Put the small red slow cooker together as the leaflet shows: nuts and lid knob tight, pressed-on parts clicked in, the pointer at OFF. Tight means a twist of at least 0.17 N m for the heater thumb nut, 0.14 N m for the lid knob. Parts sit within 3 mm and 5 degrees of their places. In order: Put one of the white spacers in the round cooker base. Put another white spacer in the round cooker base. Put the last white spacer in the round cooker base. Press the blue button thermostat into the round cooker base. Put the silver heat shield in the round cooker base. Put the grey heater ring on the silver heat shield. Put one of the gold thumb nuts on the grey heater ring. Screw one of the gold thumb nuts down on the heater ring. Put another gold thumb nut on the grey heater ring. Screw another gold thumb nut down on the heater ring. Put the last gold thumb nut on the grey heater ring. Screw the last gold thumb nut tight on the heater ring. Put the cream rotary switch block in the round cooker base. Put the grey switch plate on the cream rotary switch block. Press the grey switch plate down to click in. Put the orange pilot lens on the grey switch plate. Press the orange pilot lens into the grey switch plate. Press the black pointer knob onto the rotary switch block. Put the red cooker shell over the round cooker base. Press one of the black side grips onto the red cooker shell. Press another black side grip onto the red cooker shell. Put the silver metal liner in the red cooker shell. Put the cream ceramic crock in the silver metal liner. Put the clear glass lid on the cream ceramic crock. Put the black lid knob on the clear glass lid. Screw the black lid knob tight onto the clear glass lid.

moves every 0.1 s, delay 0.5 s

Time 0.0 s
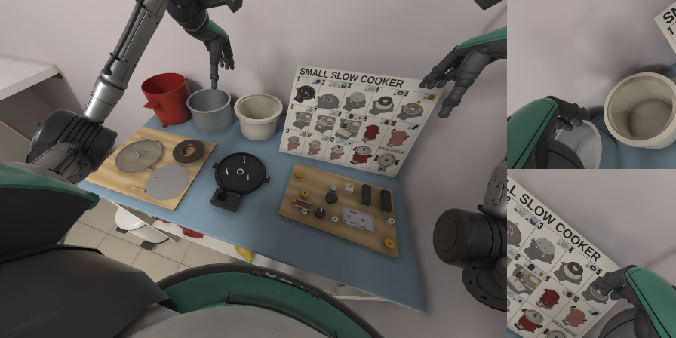C553 R599551337500600501529500596096t515488623i521606624m504606625r487607622l472604602e590572266 L478558376500600499471499404096t515512623i521394624m504394625r487393622l472396602e416557309 E517550

hold
B499502500
B498508500
B496516499
B494523499
R495498500 B491530499
B490536498
B488541497
B487545498
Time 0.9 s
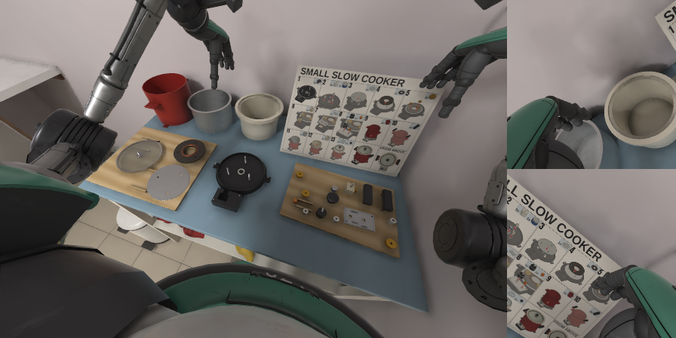C553 R599552337499600501529500596096t515488623i521606624m504606625r487607622l472604602e589572266 L478558376499600499471499404096t515512623i521394624m504394625r487393622l472396602e415557309 E517550

B486549498
B486550497
B486551497
B487550498
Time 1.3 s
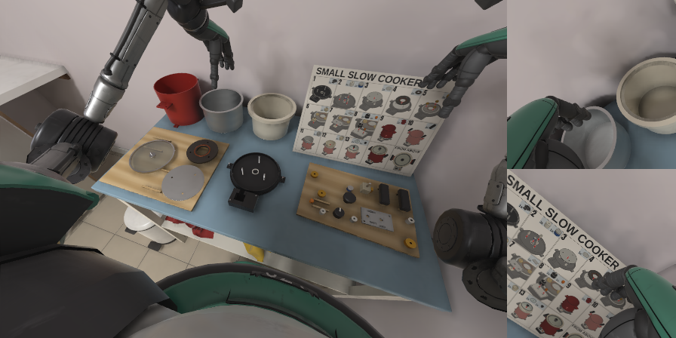C553 R599551337500600501529500596096t515488623i521606624m504606625r487607622l472604602e590572266 L478558376499600499471499404096t515512623i521394624m504394625r487393622l472396602e416557309 E517550

B487548498
B488544498
B489539498
B490533498
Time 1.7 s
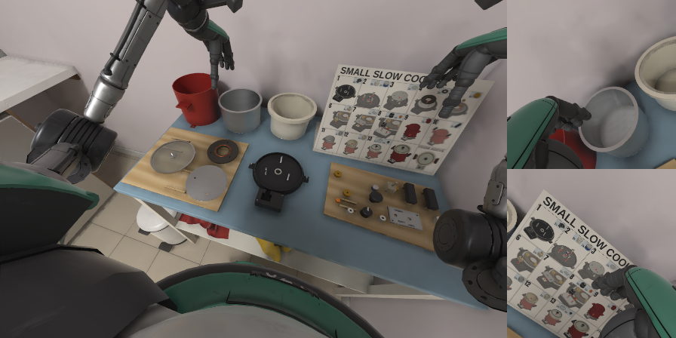C553 R599551337500600501529499596096t515488623i521606624m504606625r487607622l472604602e590572266 L478558376500600499471499404096t515512623i521394624m504394625r487393622l472396602e417557309 E517550

B492527499
B495520499
B497513499
hold
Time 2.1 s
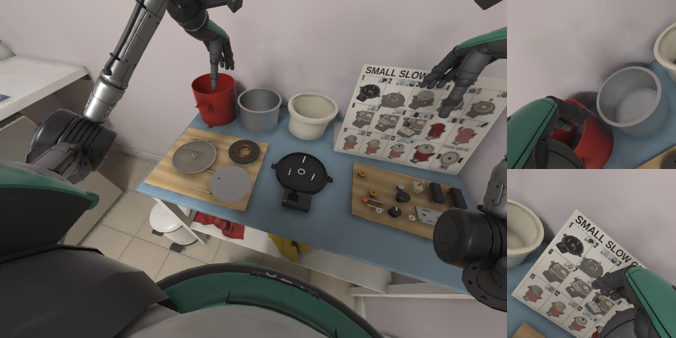C553 R599551337500600501529499596096t515488623i521606624m504606625r487607622l472604602e591572266 L478558376500600499471499404096t515512623i521394624m504394625r487393622l472396602e417557309 E517550

hold
hold
hold
hold
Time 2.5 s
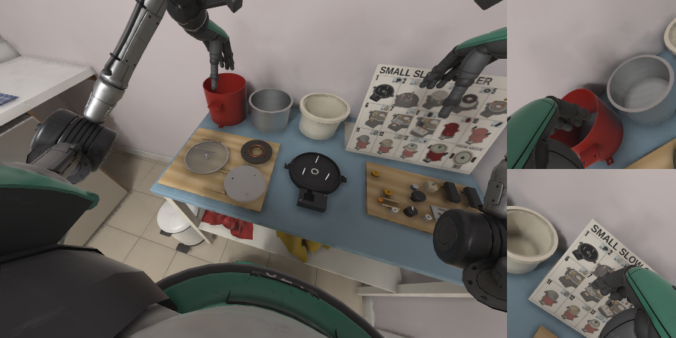C553 R599551337500600501529499596096t515488623i521606624m504606625r487607622l472604602e591572266 L478558376500600499471499404096t515512623i521394624m504394625r487393622l472396602e417557309 E517550

hold
E490499
E465497
E435495
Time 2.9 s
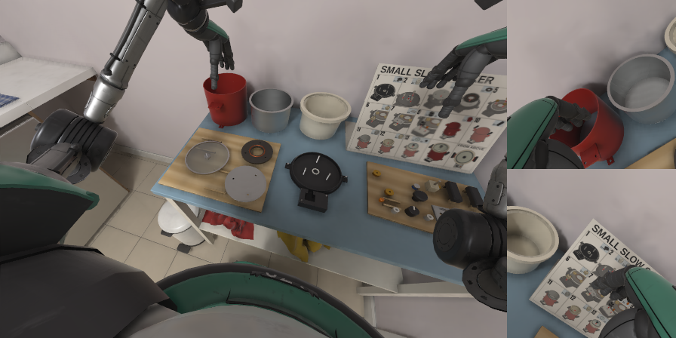C553 R599551337500600501529500596096t515488623i521606624m504606625r487607622l472604602e590572266 L478558376499600499471499404096t515512623i521394624m504394625r487393622l472396602e416557309 E517550

E413494
E412494
E434495
hold
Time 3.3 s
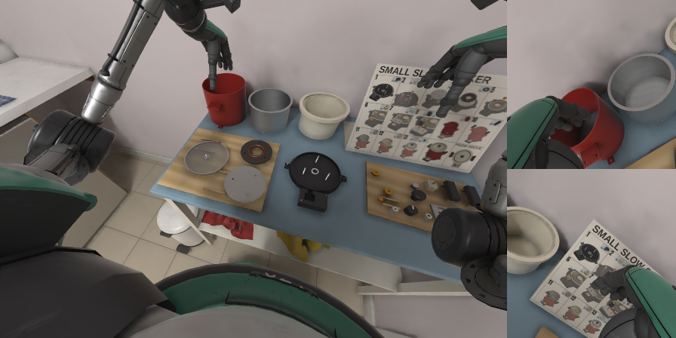C553 R595551341500600501525500597096t515488623i521606624m504606625r487607622l472604602e589573270 L472558375500600499476499403096t515512623i521394624m504394625r487393622l472396602e413557305 E514550

hold
hold
hold
hold
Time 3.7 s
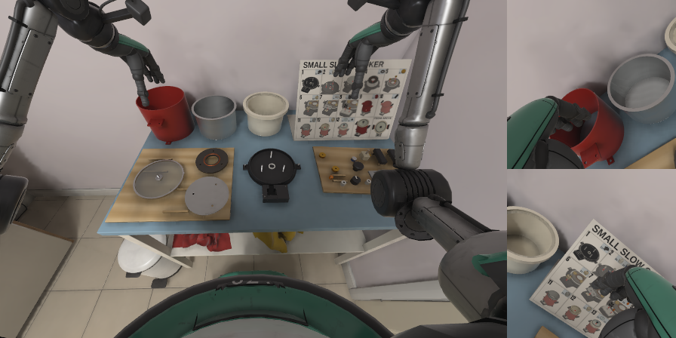C552 R551552366500600500490500600096t515488623i521606624m504606625r487607622l472604602e570573297 L424558356500600499510499401096t515512623i521394624m504394625r487393622l472396602e393557271 E494549

hold
hold
R500499500
R500497501501498498500
R499494502502496496500e511493503
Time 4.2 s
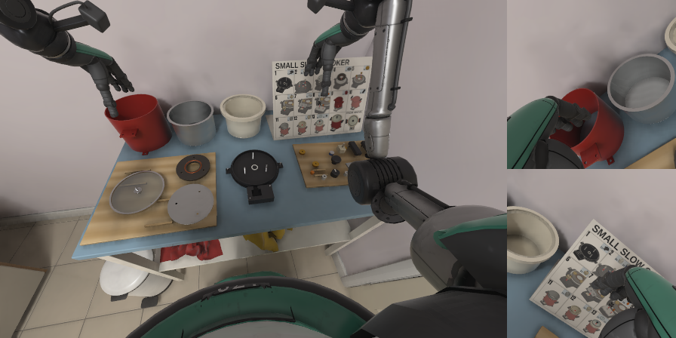C552 R544552369500600500485500599096t515488623i521606624m504606625r487607622l472604602e566573301 L418558351500600499516499401096t515512623i521394624m504394625r487393622l472396602e391557265 E491548

R500491503502493494500e519487504
R501489503502491492500e524482504
R503489504502489490500e529478503
R508492503501488489500e535474501
R514495502499489489500e539471498
R521499500496490490500e541468493
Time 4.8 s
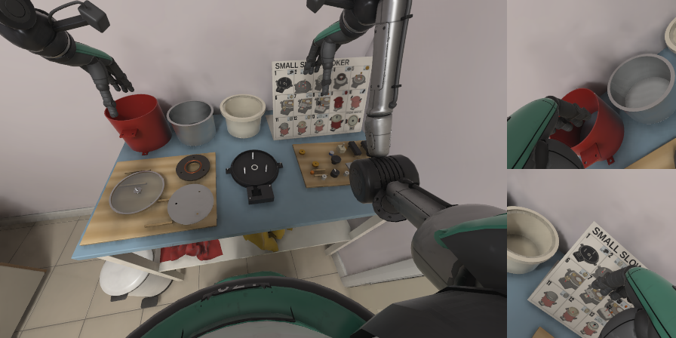C552 R544550369504600502481499598096t515488623i521606624m504606625r487607622l472604602e571570302 L418558351500600499516499401096t515512623i521394624m504394625r487393622l472396602e391557265 E491548

R530503498493492491500e542466488
R538506496491495493500e543465482
R546510492490498496500e542466477
R551511488489501500500e540471471
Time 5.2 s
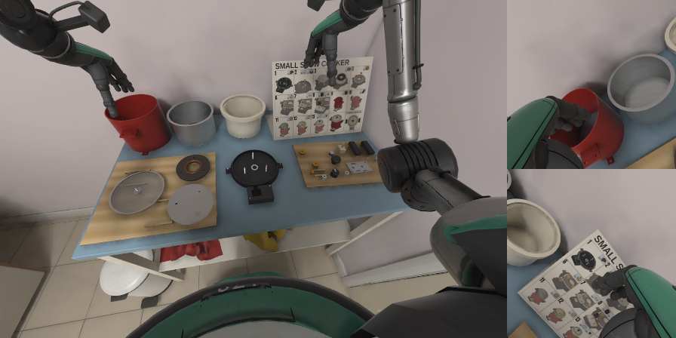C552 R547546371519598506465501594096t515488623i521606624m504606625r487607622l472604602e585559302 L418558351500600499516499401096t515512623i521394624m504394625r487393622l472396602e391558265 E491548

R553511485489504503500e535473469
R552510483490506505500e530477468
R549508481491507507500e526484466
R543508481493507508500e521489469
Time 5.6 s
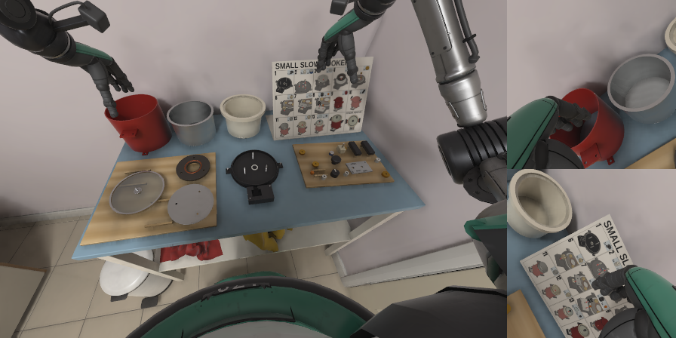C552 R561548369531595497457517589096t515488623i521606624m504606625r487607622l472604602e603544295 L418558351500600499516499401096t515512623i521394624m504394625r487393622l472396602e391557265 E491548

R535507482494506508500e516492474
R527506485496506507500e512494479
R518503490497505505500e508495485
R509501495
